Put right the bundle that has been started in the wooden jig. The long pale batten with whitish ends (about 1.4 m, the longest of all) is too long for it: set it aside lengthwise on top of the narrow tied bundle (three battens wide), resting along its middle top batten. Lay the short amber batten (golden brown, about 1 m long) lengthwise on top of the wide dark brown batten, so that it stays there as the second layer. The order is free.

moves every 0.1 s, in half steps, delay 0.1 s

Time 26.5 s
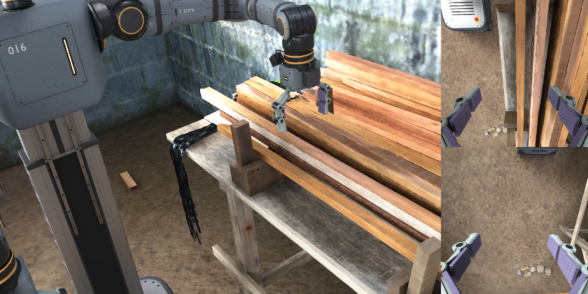C530 R409644368500600500586500551106e370614434 L526639501500600500586500551106e496586577

R496498501 L495498506
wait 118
L505506517504500501477
L516518531507500504460
L531540553512500507460
L543558568513500509460
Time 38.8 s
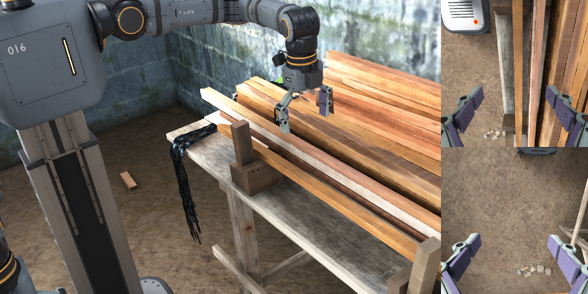C530 R409644368500600500586500551106e370614434 L528641504498600503586500551095e496588577

L548574575512500507460
L543580568512500507460
L528572552512500505472
L513558530512500505500
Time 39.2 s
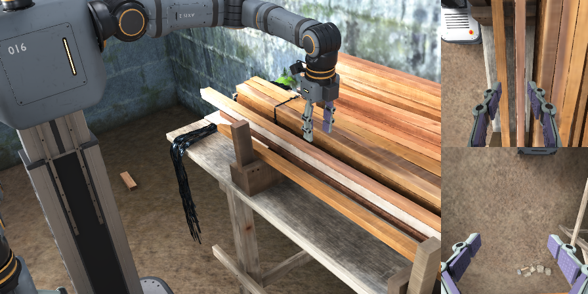C530 R409644368500600500586500551106e369614434 L537655516492599511586501551032e495596577

L502534514
hold
hold
hold
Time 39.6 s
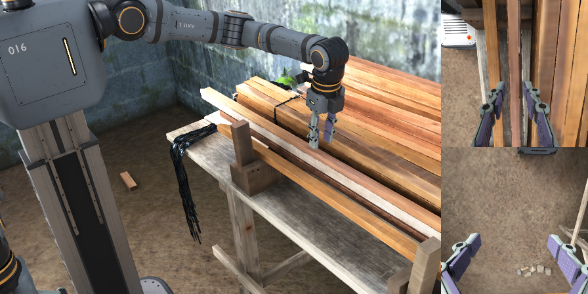C530 R409644368500600500586500551106e369614434 L538660518491599515586500551032e493603574

hold
hold
hold
L494496502
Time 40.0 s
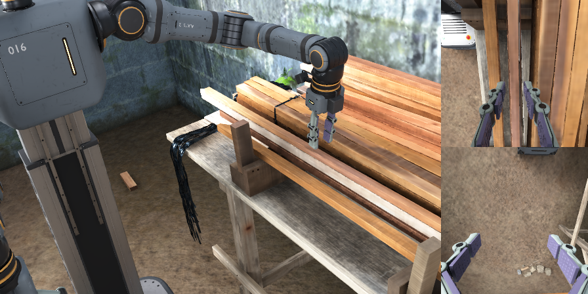C530 R409644368500600500586500551106e369614434 L538660518491599515586500551032e493603574

L493494504
L493494504
hold
hold
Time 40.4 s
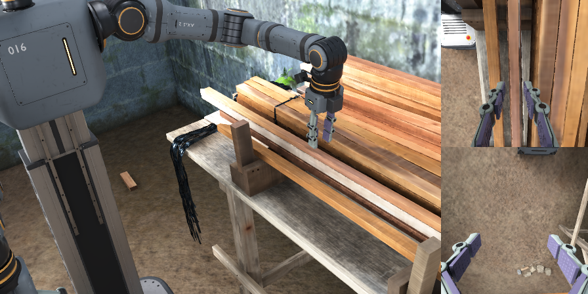C530 R409644368500600500586500551106e369614434 L538660518492599515586500551032e493602575

hold
hold
hold
hold
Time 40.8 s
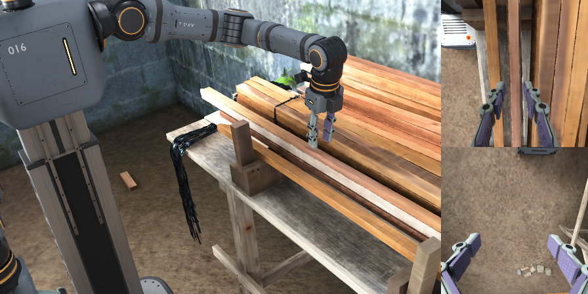C530 R409644368500600500586500551106e369614434 L538660518491599515586500551032e493602575

hold
hold
hold
L498510501
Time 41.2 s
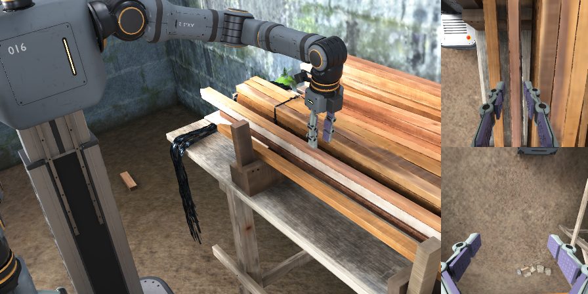C530 R409644368500600500586500551106e369614434 L538660518491599515586500551032e493602575

L498524499
L498540499
L498546499
L498540501
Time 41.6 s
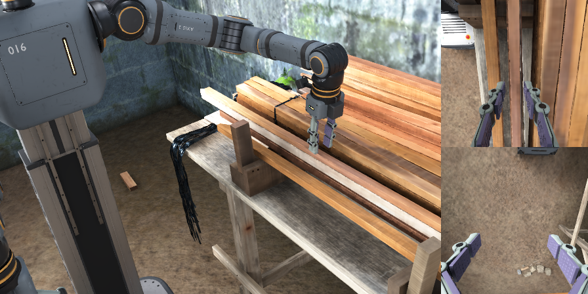C530 R409644368500600500586500551106e369614434 L538666517491599515586500551032e492608573

L496530501
L496516501
hold
hold
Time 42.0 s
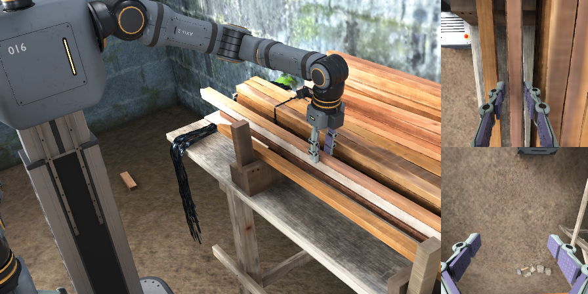C530 R409644368500600500586500551106e369614434 L538670517491599515586500551032e491611572

L497496503500500500468
hold
L497496503
hold
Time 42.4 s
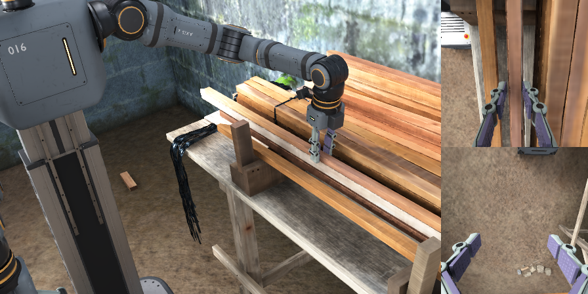C530 R409644368500600500586500551106e369614434 L538670517491599515586500551022e490611572

hold
hold
hold
hold
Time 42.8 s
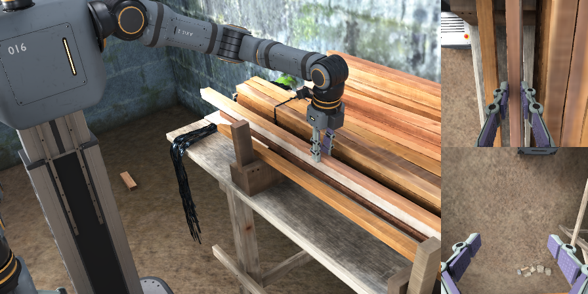C530 R409644368500600500586500551106e369614434 L538670517491598515586500551019e490611572

L496484499
L491474497
L473464487
L456468480
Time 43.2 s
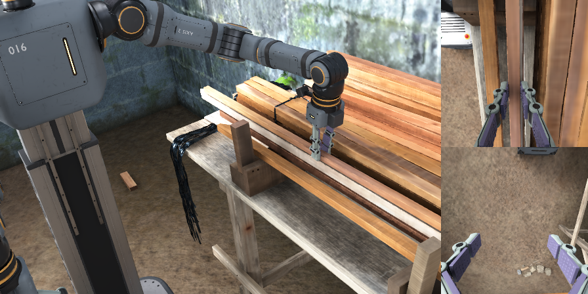C530 R409644368500600500586500551106e369614434 L538668517491599515586500551019e491611572

L441484470
L439506470
L451530475
L471544486
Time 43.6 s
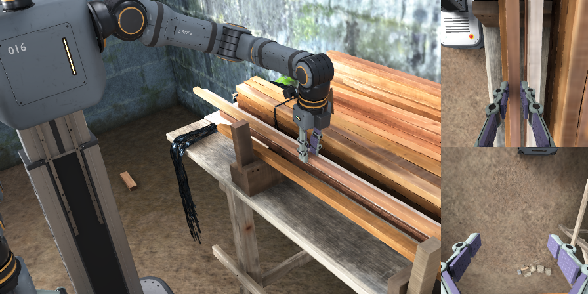C530 R409644368500600500586500551106e369614434 L528668511492599515586500551019e490613572

L486546496
L494540500
L496528501
L496518501
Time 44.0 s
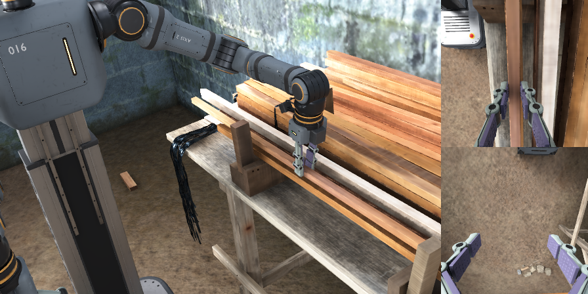C530 R409644368500600500586500551106e370614434 L526675510491598515586500551019e487618571

hold
L496500501
hold
hold
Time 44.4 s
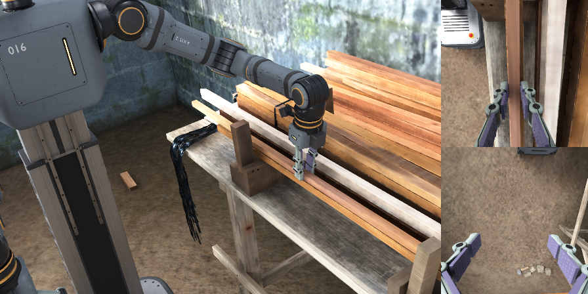C530 R409644368500600500586500551106e369614434 L526677510491599515586500551019e486620570

hold
hold
hold
hold
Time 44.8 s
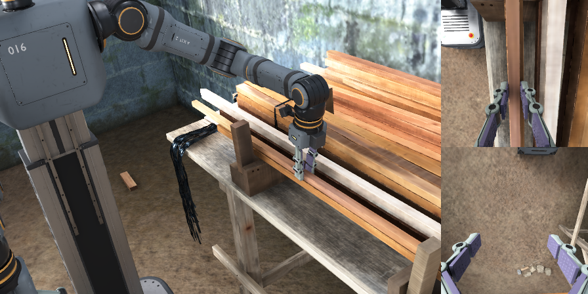C530 R409644368500600500586500551106e369614434 L526677510491599515586500551019e486620570

hold
L499498502499500498513
hold
hold
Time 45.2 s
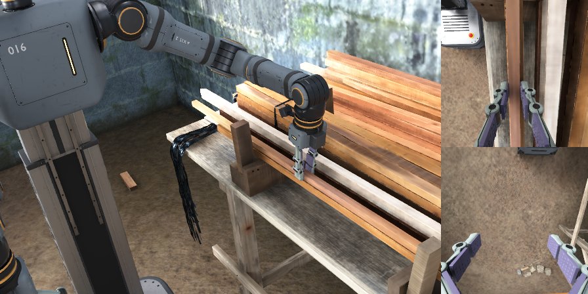C530 R409644368500600500586500551106e370614434 L526677510491599515586500551020e486620570

L496498501
hold
hold
L496492501
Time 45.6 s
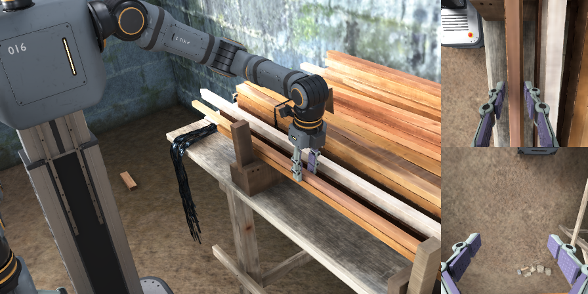C530 R409644368500600500586500551106e370614434 L526677510492599515586500551032e486620570

L497480503
L501460502498500501500
L504440501495500497500
L518428499493500496500
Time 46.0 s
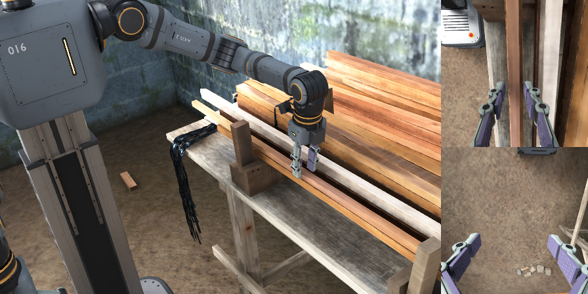C530 R409644368500600500586500551106e370614434 L526674510492599514586500551032e487618571

L540424494489500493500
L562434492488500493500
L574456490488500493500
L570476489488500493500
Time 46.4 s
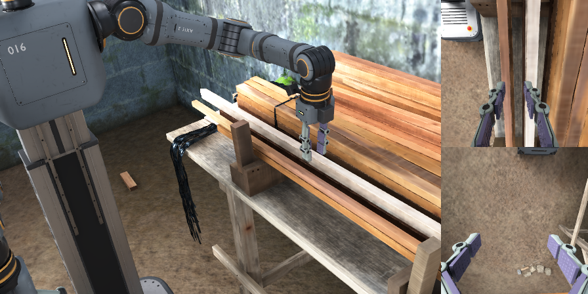C530 R409644368500600500586500551106e370614434 L534662509496600508586500551032e492608573

L556490492487500491500
L538494495489500491500
hold
L504498501
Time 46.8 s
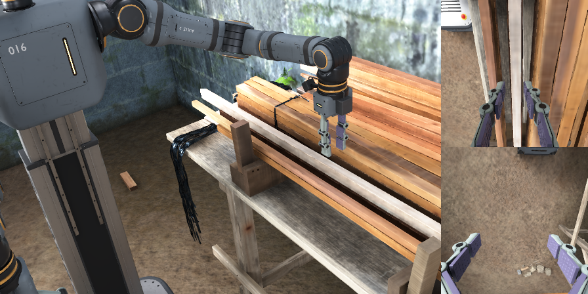C530 R409644368500600500586500551106e369614434 L545660507500600500586500551032e493608570

hold
hold
hold
hold
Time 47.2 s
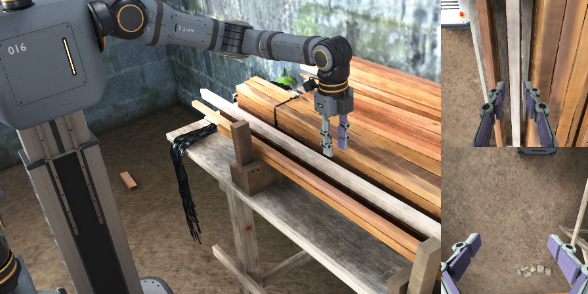C530 R409644368500600500586500551106e369614434 L545660507500600500586500551032e493608570

hold
hold
hold
hold
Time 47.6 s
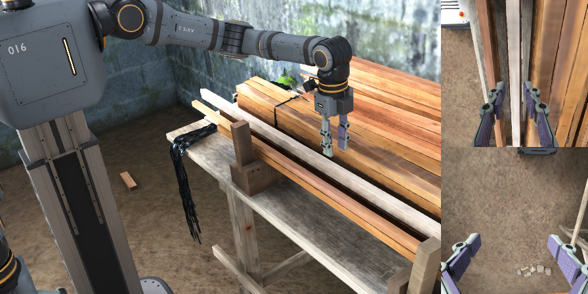C530 R409644368500600500586500551106e369614434 L545660507500600500586500551032e493608570

L496498501
L496510501
L496524501
L497546503
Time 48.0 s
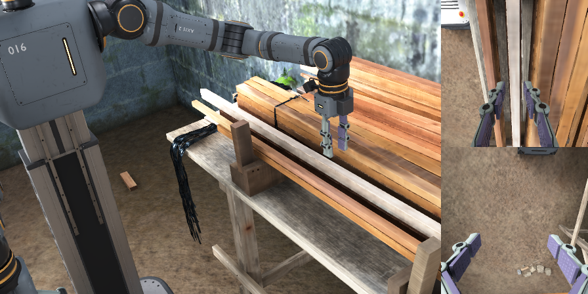C530 R409644368500600500586500551106e369614434 L545661507500600500586500551032e493609570

L497560503
L496564501
L496558501
L496544501
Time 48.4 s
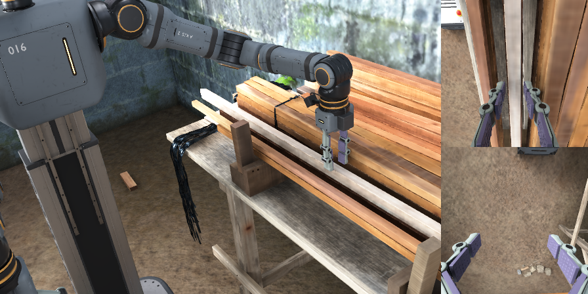C530 R409644368500600500586500551106e369614434 L545672507500600500586500551032e490614568

L496530501
L496516501
hold
hold
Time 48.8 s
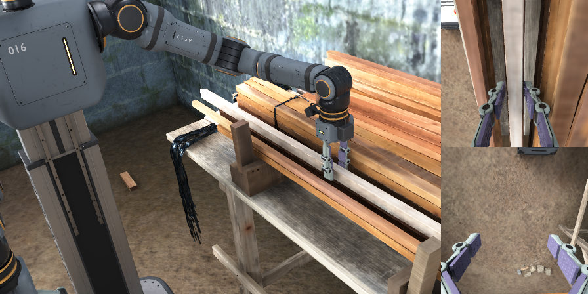C530 R409644368500600500586500551106e369614434 L545677507500600500586500551032e488618566

L497496503500500500468
hold
hold
hold
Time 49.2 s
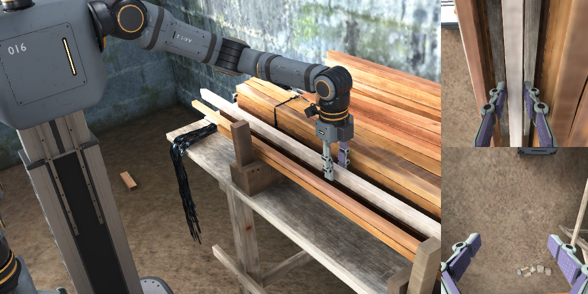C530 R409644368500600500586500551106e369614434 L545677507500600500586500551024e488618567

hold
hold
L498498501
hold
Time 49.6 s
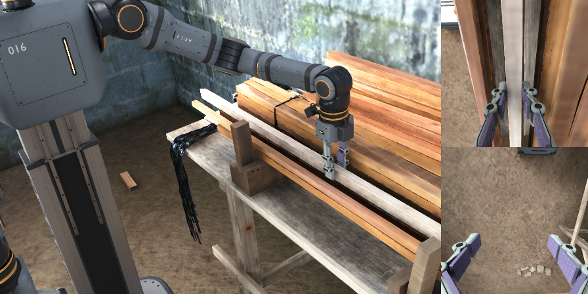C530 R409644368500600500586500551106e369614434 L545677507500600500586500551023e488618567

hold
hold
hold
L498484501
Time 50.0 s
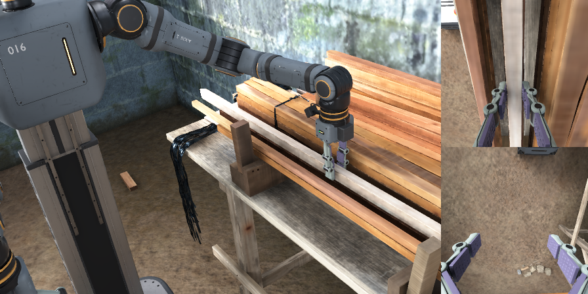C530 R409644368500600500586500551106e370614434 L545677507500600500586500551023e488618566

L498468501
L498440501
L496418501
L496392501
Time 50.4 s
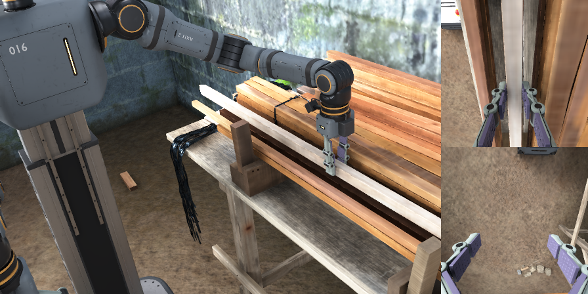C530 R410644368499600500586500551106e370614434 L545672507500600501586500551023e489616567

L503384503498502499500
L533396505
L565424508498504499500
L588458509
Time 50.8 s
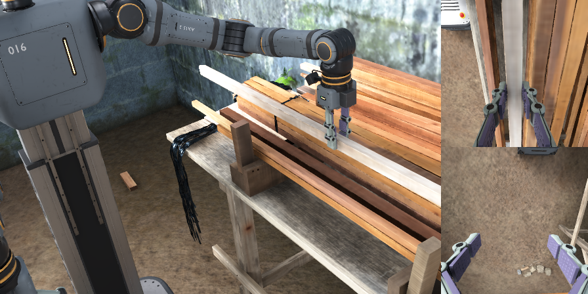C530 R409644368500600500586500551106e369614434 L548654508500600500586500550023e494607569

L592484508
L578506508
L560520505501500496500
L535530504
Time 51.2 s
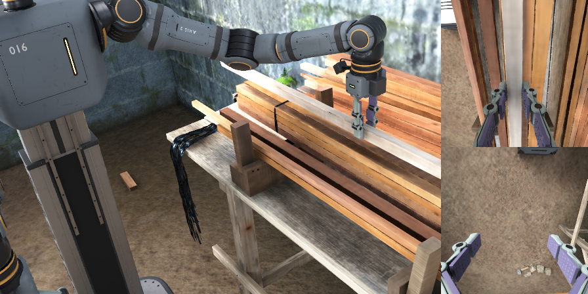C530 R410644368500600500586500551106e369614434 L565653509499600500587501549023e496610551

L518534503
L505530503
L499520504
L496508501
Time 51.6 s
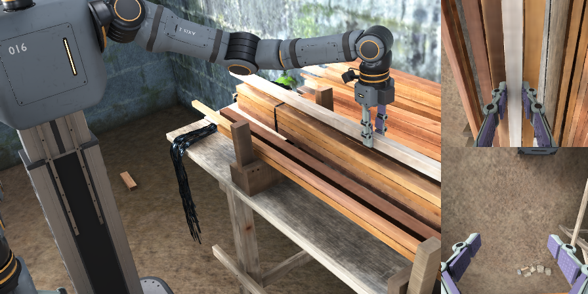C530 R409644368500600500586500551106e369614434 L568660509500600500587500549023e496611548

hold
hold
hold
hold
hold
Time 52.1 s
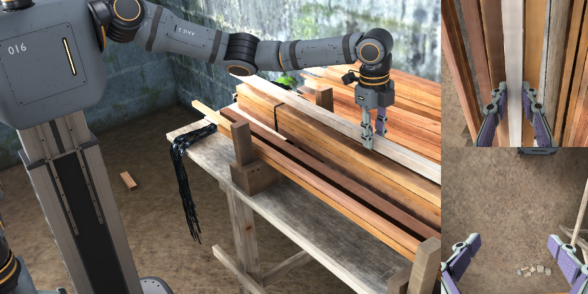C530 R409644368500600500586500551106e369614434 L568660509500600500587499549023e496611548

hold
hold
hold
hold
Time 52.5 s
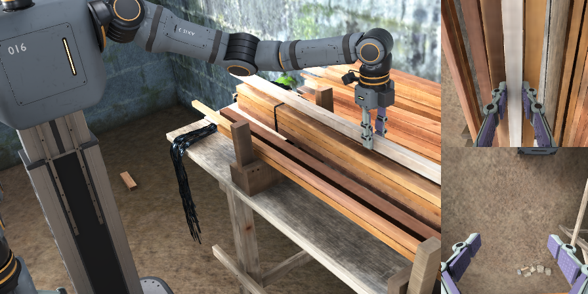C530 R409644368500600500586500551106e369614434 L568660509500600500587499549023e496611548

L496494501
hold
hold
hold
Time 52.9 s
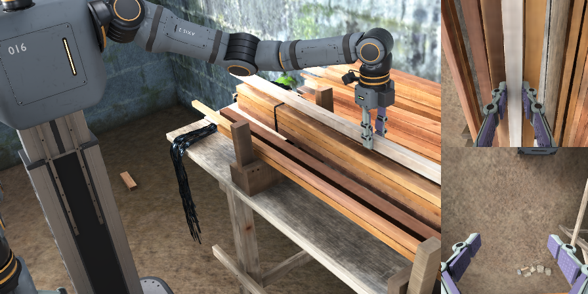C530 R409644368500600500586500551106e369614434 L568660509500600500587500549023e496611548

hold
L496494501
hold
hold
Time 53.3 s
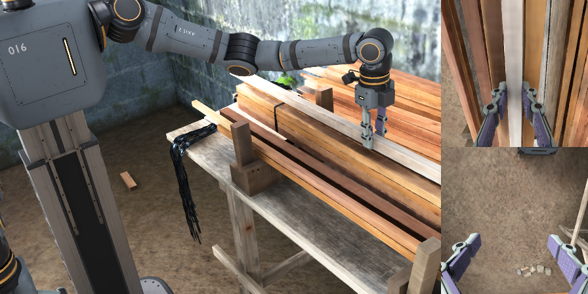C530 R409644368500600500586500551106e369614434 L568660509500600500587500549023e496611548

L496496501500500500516
hold
hold
L494498502
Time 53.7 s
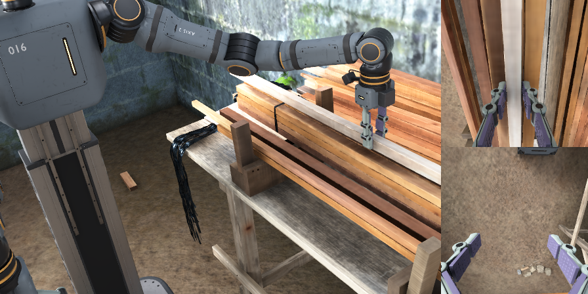C530 R409644368500600500586500551106e369614434 L568659509500600500587500549035e496611547

hold
hold
L497494503
L496484501
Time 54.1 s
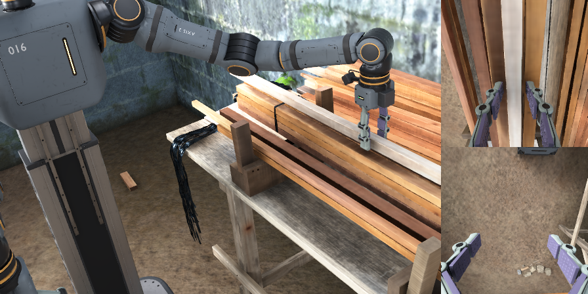C530 R409644368500600500586500551106e369614434 L568660509500600500587500549039e496611548

L494468502
L487446498
L472434492
L439446479
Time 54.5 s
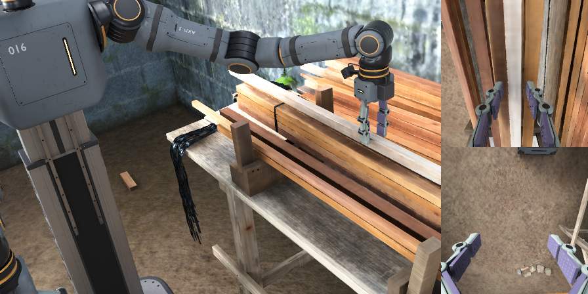C530 R409644368500600500586500551106e369614434 L567652509500600500587500549039e497609549

L409472467
L385500459
L383520458499498502500
L392546461
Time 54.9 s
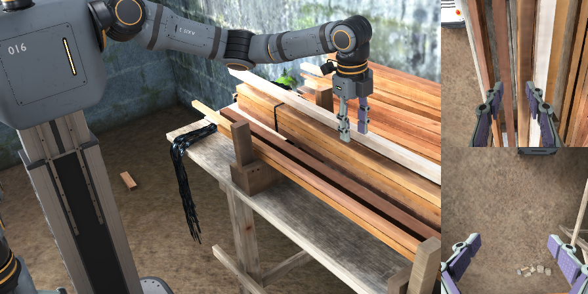C530 R409644368500600500586500551106e369614434 L552650503502600501587498549039e495611557

L411570466
L434586476499498502500
L454586485
L471570492499498502500
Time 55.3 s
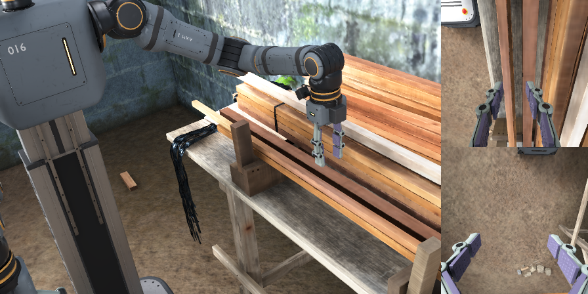C530 R409644368500600500586500551106e370614434 L538664497501600500586499550039e489619562

L480548496
L489524497
hold
hold
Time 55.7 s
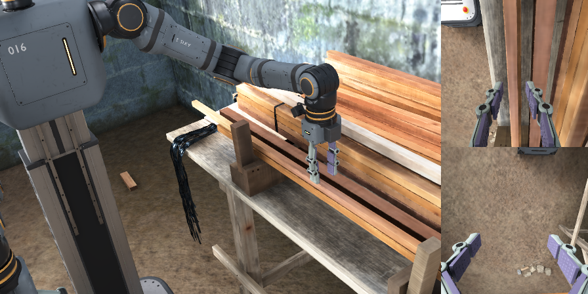C530 R409644368500600500586500551106e370614434 L535670496500600500586500551039e487622562

hold
hold
L497498503
hold
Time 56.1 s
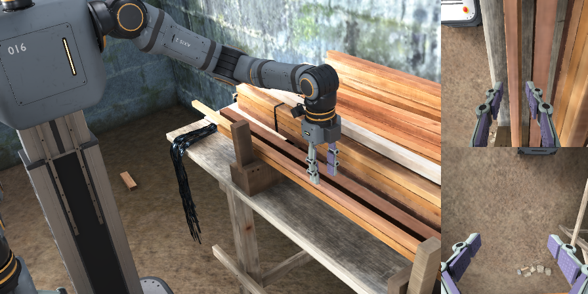C530 R409644368500600500586500551106e370614434 L535670496500600500586500551039e487622562

hold
hold
hold
L498512501
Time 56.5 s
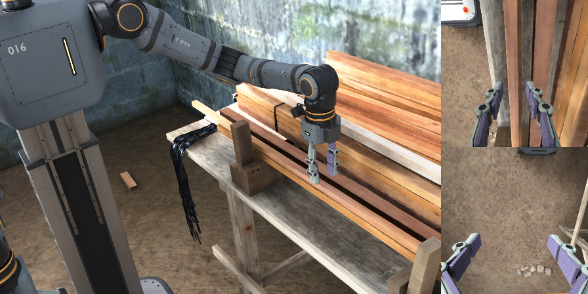C530 R409644368500600500586500551106e370614434 L535671496500600500586500551039e487622562

L498530501
L496548501500498500500
L497556503
L497550503
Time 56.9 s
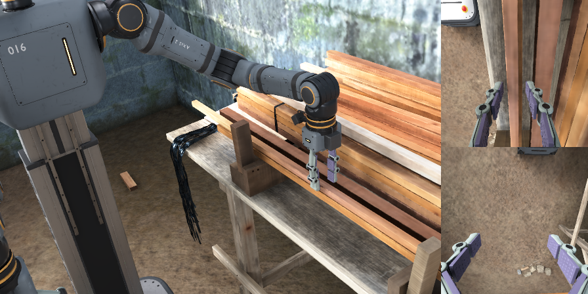C530 R409644368500600500586500551106e370614434 L535676496500600500586500551039e486624561

L498538501
L496518501
L496506501
hold
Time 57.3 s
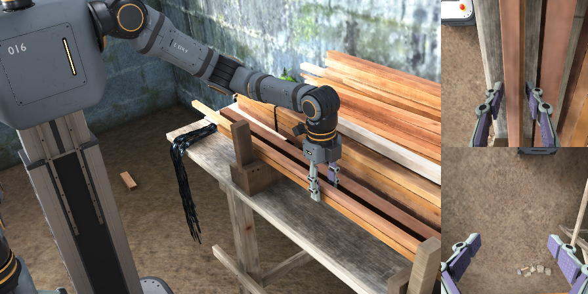C530 R409644368500600500586500551106e370614434 L535683496500600500586500551039e483627559

L498498501499500498461
L498496501
hold
hold
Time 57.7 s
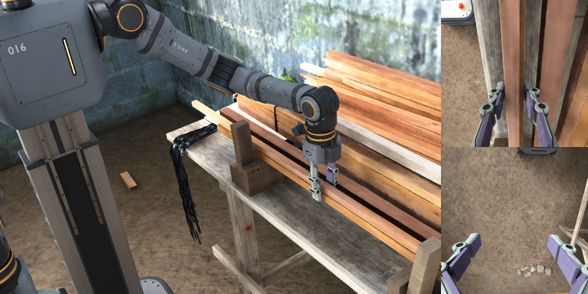C530 R409644368500600500586500551106e370614434 L535683496500600500586500551029e483627559

hold
hold
hold
hold
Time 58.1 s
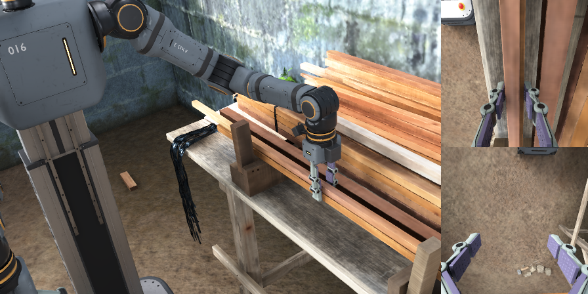C530 R409644368500600500586500551106e370614434 L535683496500600500586500551029e483627560

L496484501
L499470502
L501448504
L506434507
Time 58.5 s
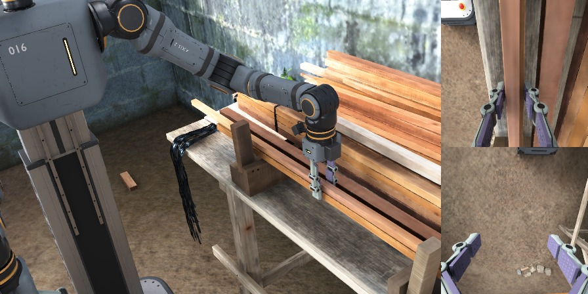C530 R409644368500600500586500551106e370614434 L536680496500600500586500551029e484626560

L524436516
L542454529
L555480536
L550498535
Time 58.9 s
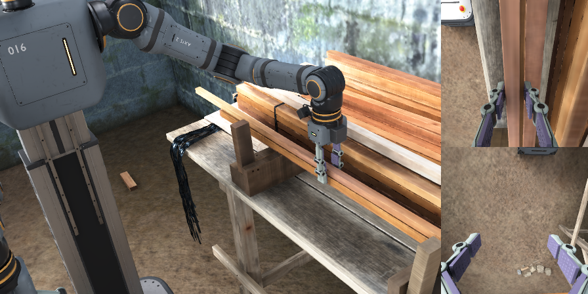C530 R409644368500600500586500551106e369614434 L542672500500600499586500551029e488620562

L535514525
L519520515
L504520507
L497514503502500499500
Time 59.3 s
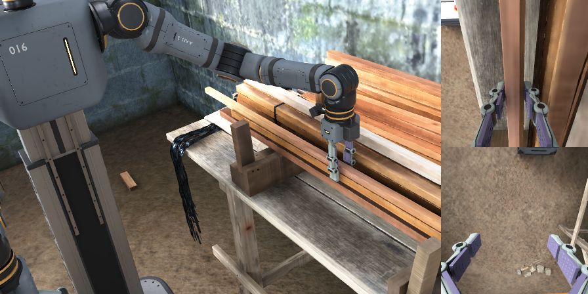C530 R409644368500600500586500551106e369614434 L547677503500600499586500551029e488620561

hold
L496498501
hold
hold
